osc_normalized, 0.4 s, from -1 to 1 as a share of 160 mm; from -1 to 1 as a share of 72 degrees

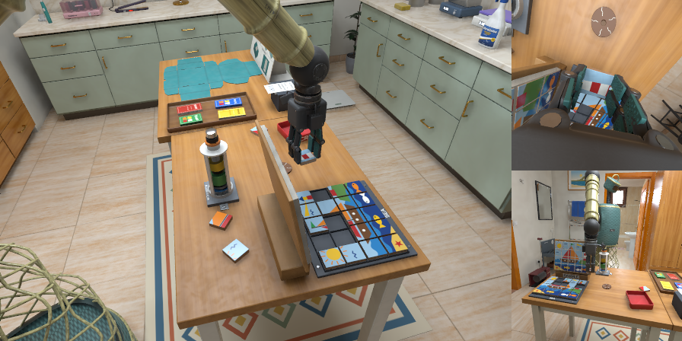R 814 -468 133, 0 0 -100, 92 -40 -1, 45. Base. Camera 238 -891 653, 53 57 -63, 70 -71 -6

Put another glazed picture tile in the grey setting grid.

[-0.014, -0.329, -0.385, 0.005, 0.001, -0.123, 0.46, 0.000, 0.000, 0.000]
